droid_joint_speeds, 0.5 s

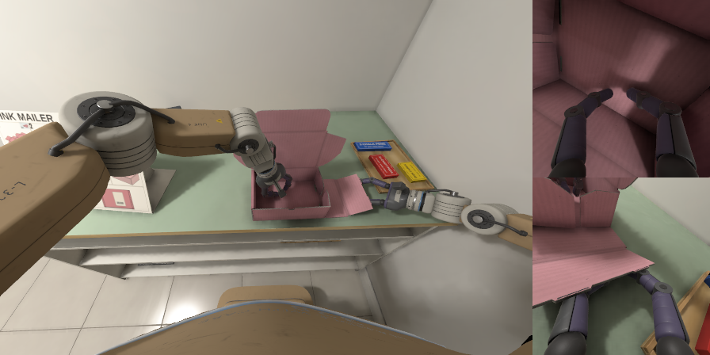R joints 34 69 -68 87 -4 29 126, 454 -332 17, 58 71 -40, 81 -50 30, 10, tips 0 -14 146, 0 13 147. L joints 92 -10 -111 64 -51 5 104, 448 -64 22, 15 -31 -94, -40 85 -35, 19, tips 0 16 144, 0 -20 147. Torso joints 464. Base. Head -2 51. Camera 98 -6 527, 63 -2 -78, -3 -100 0

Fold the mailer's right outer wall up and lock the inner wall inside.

[0.13, -0.31, 0.02, -0.27, -0.20, 0.42, 0.12, 0.92, 0.000, 0.000, 0.000, 0.000, 0.000, 0.000, 0.00, 0.00, 0.00, 0.01, 0.00, 0.00, 0.00, 0.60, 0.000, 0.006, -0.002, 0.000, 0.000, 0.000, 0.000, 0.000, 0.000, 0.000, 0.00, 0.00]
